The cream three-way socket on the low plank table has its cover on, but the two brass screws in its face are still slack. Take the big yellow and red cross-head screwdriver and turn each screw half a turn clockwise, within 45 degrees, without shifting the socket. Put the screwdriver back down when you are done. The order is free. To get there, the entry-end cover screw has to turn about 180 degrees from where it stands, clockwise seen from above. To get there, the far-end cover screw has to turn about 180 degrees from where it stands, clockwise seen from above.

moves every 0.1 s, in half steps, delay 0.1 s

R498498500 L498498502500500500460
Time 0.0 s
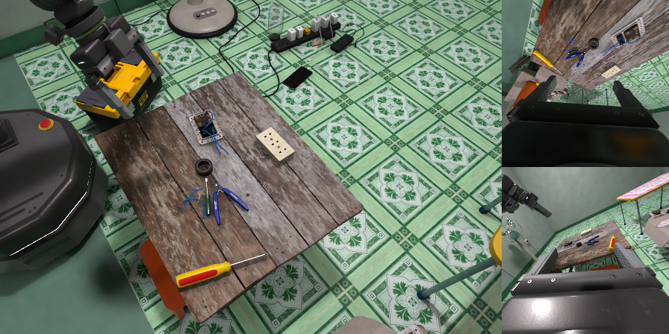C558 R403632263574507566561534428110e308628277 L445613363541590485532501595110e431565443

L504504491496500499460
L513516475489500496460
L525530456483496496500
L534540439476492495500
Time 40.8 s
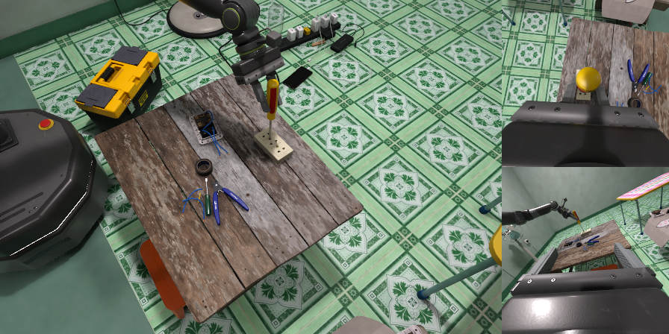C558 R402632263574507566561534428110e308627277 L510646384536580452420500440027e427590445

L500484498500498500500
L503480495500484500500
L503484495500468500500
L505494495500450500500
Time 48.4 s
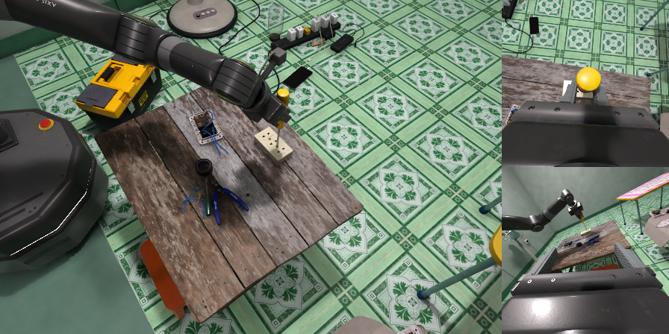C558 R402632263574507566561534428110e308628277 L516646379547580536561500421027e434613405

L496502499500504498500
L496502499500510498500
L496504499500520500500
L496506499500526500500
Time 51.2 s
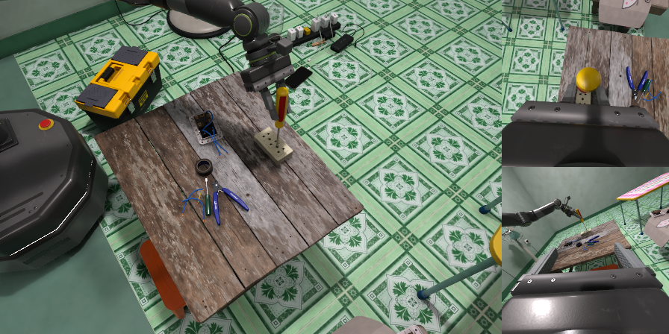C558 R402632263574507566561534428110e308627277 L515646377534580450418499443027e430597437

hold
hold
L498494500
L499484496503502497500
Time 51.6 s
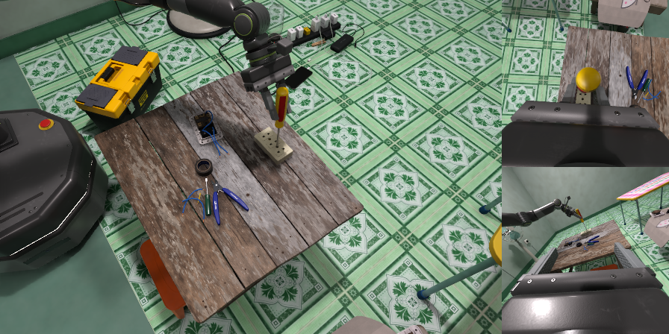C558 R402632263574507566561534428110e308627277 L515646377534580450418499443027e430597436

L497476484511510493500
L492472473522520487500
L489476461533530482500
L489478451538536479500
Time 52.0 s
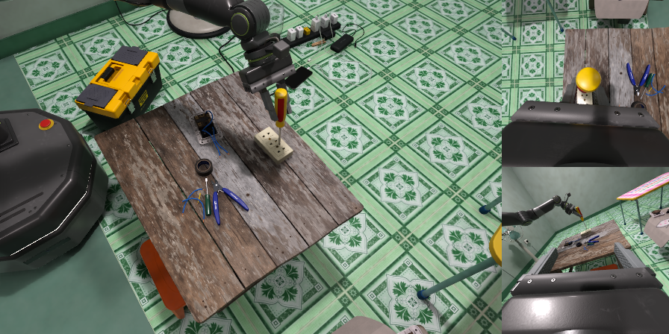C558 R403632263574507566561534428110e308628277 L514642373534583456412512453027e432596435

L486480439544538476500
L483482432548538475500
L480490420551536472500
L478498413551534470500
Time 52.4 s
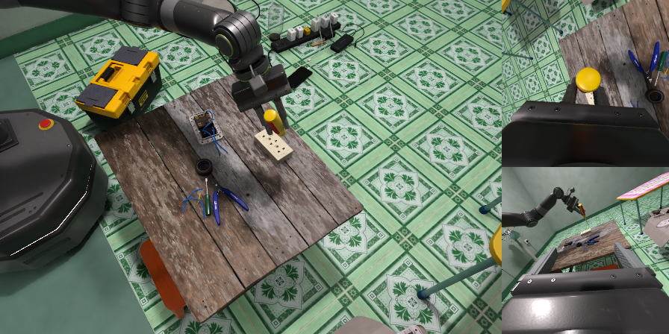C558 R403632263574507566561534428110e308628277 L512638359540588476408538489027e435602422

L475510405553530472500
L467520399554528474500
L459532399554524476500
L453540402556522477500
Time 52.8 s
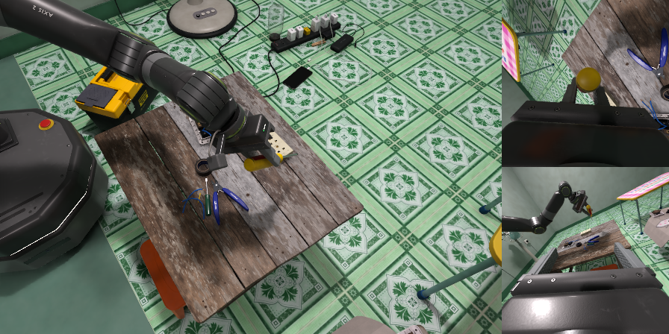C558 R403632263574507566561534428110e308628277 L506642338555584500420553528027e432617395

L447548407559522481500
L440554413560524485500
L438558415559530487500
L439562417557534489500
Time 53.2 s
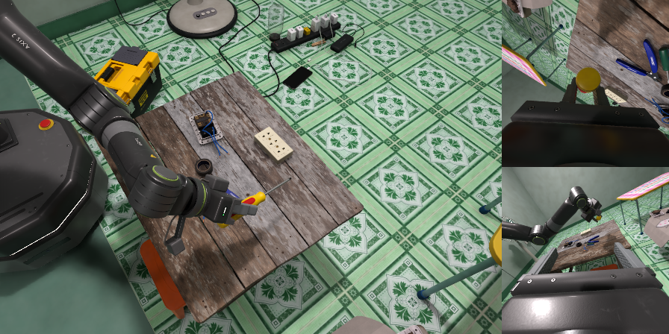C558 R403632263574507566561534428110e308628277 L494653318567570523434542563027e416628365

L439572421554538494500
L441578427548540502500
L448576442536534506500
L455568457525528509500
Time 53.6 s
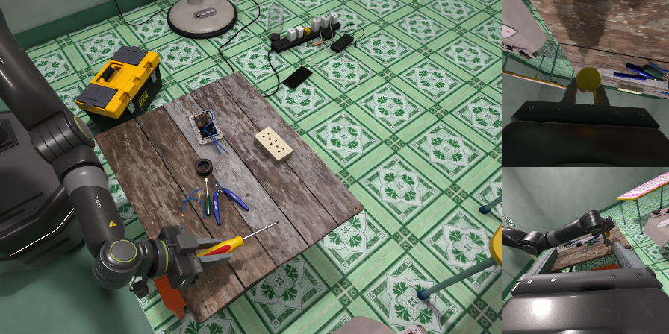C558 R403632263574507566561534428110e308628277 L482668301576558528457513589027e401629348

L467554472516522509500
L476540485510514508500
L486526493503508505500
L493514497
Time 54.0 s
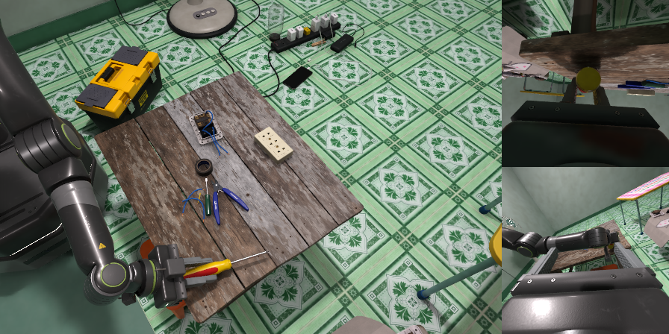C558 R403632263574507566561534428110e308628277 L475680295577560524470500595027e397628343

L496508501500500502500
L498504502
L498500502
hold
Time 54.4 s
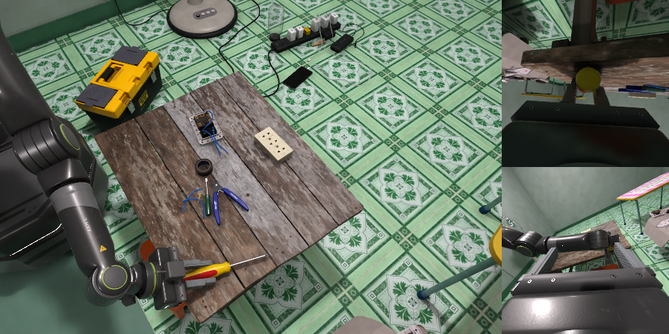C558 R402632263574507566561534428110e308628277 L475682295576560524470500596027e397627342

hold
hold
L498498502500500500515
hold
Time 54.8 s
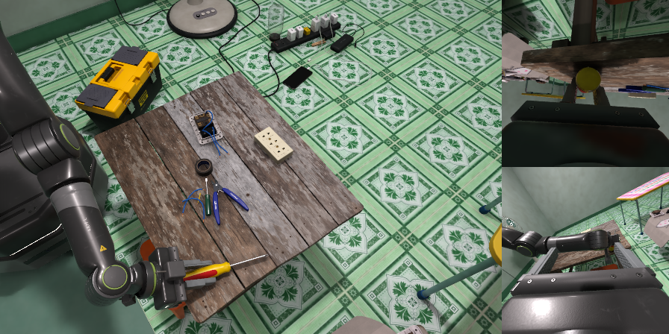C558 R402632263574507566561534428110e308628277 L475682295576560524470500596027e397627342

hold
hold
hold
hold
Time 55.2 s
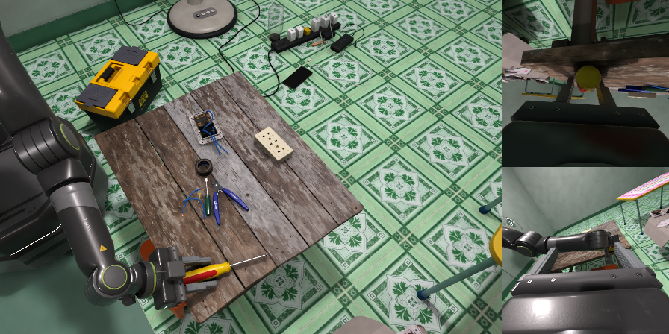C558 R402632263574507566561534428110e308628277 L475682295576560524470500595042e397627342

L498496502500500500520
L494488501
L487474499500500498500
L478454495
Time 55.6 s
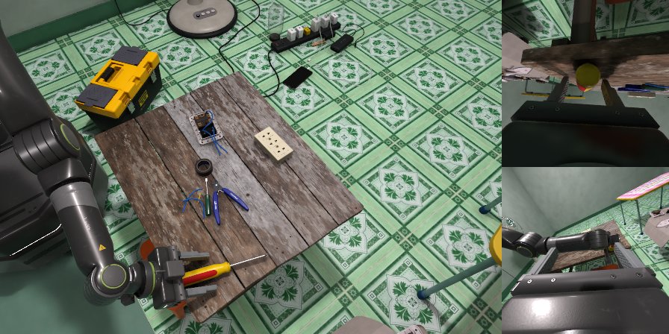C558 R403632263574507566561534428110e308628277 L474681295576560524470500595062e396628342

L472442494502500498500
L470434492501500496500
L472436492501500496500
L476448493
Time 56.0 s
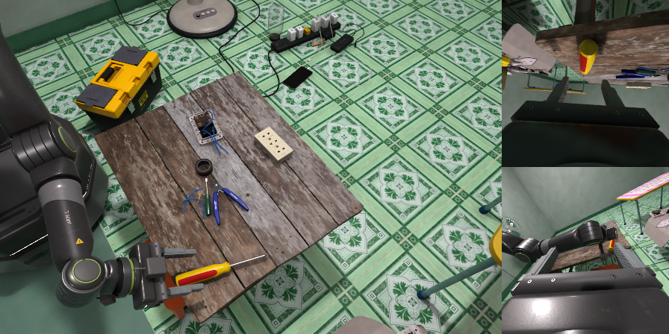C558 R402632263574507566561534428110e308628277 L468668293577559523471501596062e392632344

L483464498502498498500
L492482500
L498492500
hold
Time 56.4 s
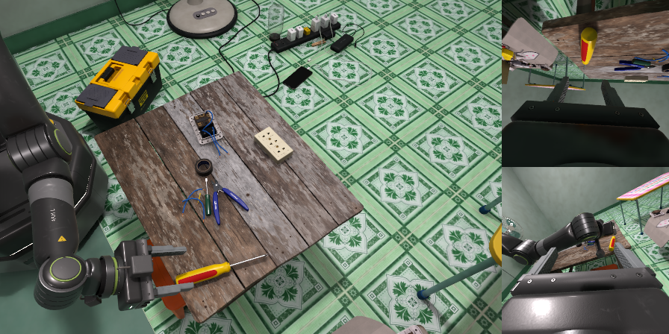C558 R402632263574507566561534428110e308628277 L466662292578558524470500595062e389633344

hold
L498498500
hold
hold
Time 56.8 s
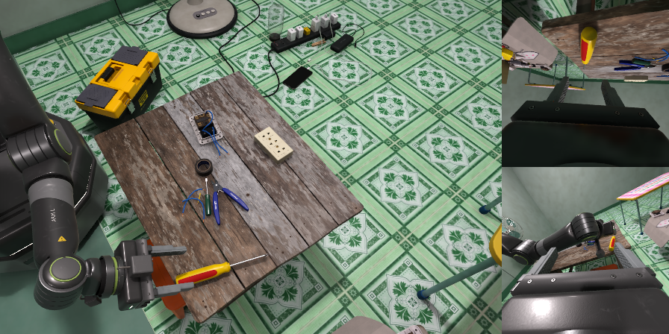C558 R402632263574507566561534428110e308628277 L466662292578558525470500595062e389633344

hold
hold
hold
hold
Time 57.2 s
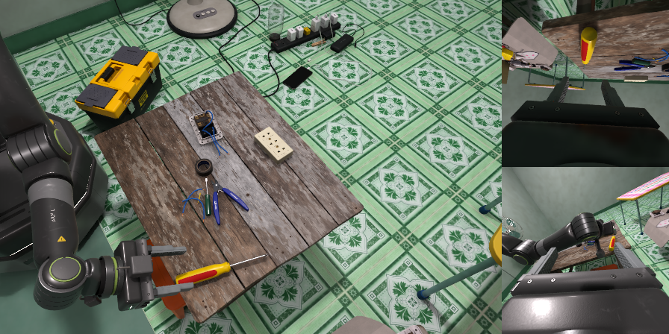C558 R402632263574507566561534428110e308628277 L465662292578558525470500595062e389633344

hold
hold
hold
hold
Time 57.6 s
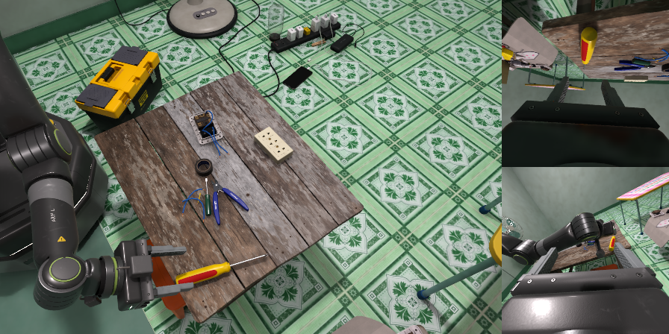C558 R402632263574507566561534428110e308628277 L465662292578558524470500595062e389633344

hold
hold
hold
hold
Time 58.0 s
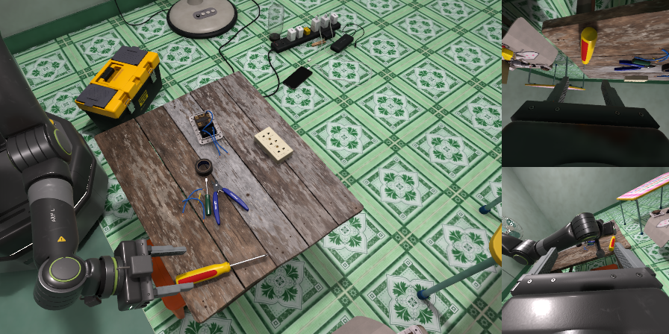C558 R402632263574507566561534428110e308628277 L465662292578558524470500595062e389633344

done
